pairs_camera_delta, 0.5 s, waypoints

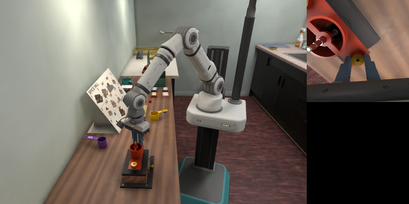R -72 191 938, 3 89 45, -78 -26 56, 25. Base. Camera 704, -2 -89 -45

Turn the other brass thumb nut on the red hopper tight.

position x=-1 y=-1 z=+0 rotation rx=-0.6 ry=-9.6 rz=-4.7 grip=+15 | base forward=+0 left=+0 turn_left=+0.0
